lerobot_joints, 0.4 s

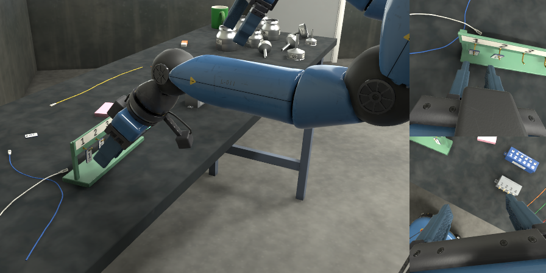R joints -10 22 97 12 -92 141, 624 -67 1048, 39 28 -88, 77 -62 14, 94. L joints 7 9 80 -10 -52 16, 619 315 879, 58 21 -78, 34 -94 1, 31. Torso joints 785. Camera 10 754 1269, 58 -69 -43, -76 -65 1
{"right_j1.pos": -10.5, "right_j2.pos": 21.5, "right_j3.pos": 96.8, "right_j4.pos": 12.1, "right_j5.pos": -91.9, "right_j6.pos": 140.9, "right_grip.pos": 100, "left_j1.pos": 7.3, "left_j2.pos": 9.2, "left_j3.pos": 79.8, "left_j4.pos": -9.8, "left_j5.pos": -51.7, "left_j6.pos": 16.4, "left_grip.pos": 33, "t1.pos": 785.3}

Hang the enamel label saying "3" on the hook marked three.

{"right_j1.pos": -10.5, "right_j2.pos": 21.5, "right_j3.pos": 96.9, "right_j4.pos": 12.1, "right_j5.pos": -92.0, "right_j6.pos": 140.9, "right_grip.pos": 100, "left_j1.pos": -3.5, "left_j2.pos": 12.6, "left_j3.pos": 75.3, "left_j4.pos": -18.4, "left_j5.pos": -52.8, "left_j6.pos": 30.2, "left_grip.pos": 33, "t1.pos": 785.3}
